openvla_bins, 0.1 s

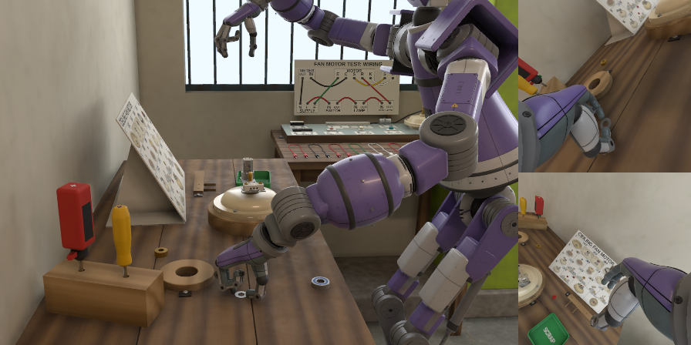R -59 -338 1509, -1 96 29, -94 8 -32, 62, tips 15 8 125, 24 86 126, 6 85 125, -10 40 66. L -35 232 997, -4 95 30, 90 17 -41, 10, tips 18 -29 107, 18 -64 108, 6 -45 65, -10 -42 58. Base. Camera 509, 1 -96 -29

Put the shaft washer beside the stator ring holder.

128 128 128 128 128 128 165 128 128 128 128 128 128 128 128 128 128 128 128 128 128 128 128 128 128 42 127 130 128 127 125 128 128 129 130 128 129 130 128 128 128
